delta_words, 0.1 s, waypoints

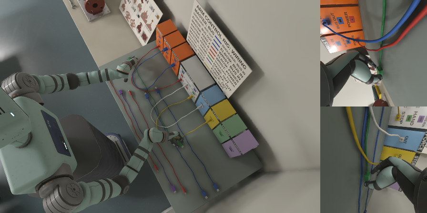R 121 1220 187, 54 64 -55, 71 0 70, 16, tips 13 20 105, 13 59 105, 6 37 62. L -189 1220 739, -38 65 66, -87 0 -49, 13, tips 13 -21 104, 13 -58 105, 5 -36 62. Base. Camera 2058, 1 95 32, 100 -1 0

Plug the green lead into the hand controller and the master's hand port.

R down 4 tipaway 0 close 1t500500499i500500500m500500500 L down 4 cw 1 open 1t500501501i500499501m500500500 B499499500
